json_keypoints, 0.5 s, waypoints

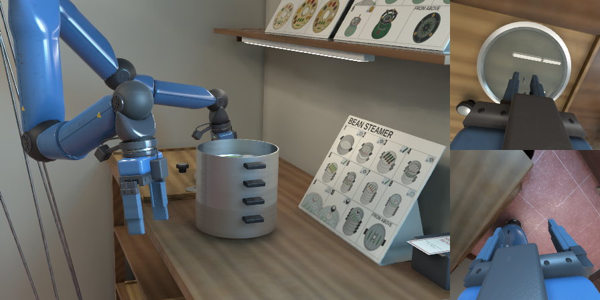R 251 -515 171, 9 -15 -98, -60 -80 7, 94. L 663 248 52, 17 0 -99, 0 -100 0, 26. Base. Camera 39 -1585 559, 31 92 -23, 95 -32 1
{"right": {"points": [240.9, -496.9, 289.0, 285.3, -469.9, 166.8, 217.0, -560.7, 175.0]}, "left": {"points": [642.8, 248.0, 170.5, 663.4, 225.3, 52.2, 663.1, 271.5, 52.3]}, "base": [0.0, 0.0, 0.000]}

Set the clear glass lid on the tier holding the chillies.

{"right": {"points": [240.7, -496.8, 288.9, 284.6, -469.3, 166.6, 217.3, -560.9, 175.0]}, "left": {"points": [642.0, 248.1, 171.4, 663.2, 238.5, 53.2, 662.9, 258.6, 53.3]}, "base": [0.0, -0.3, 0.000]}
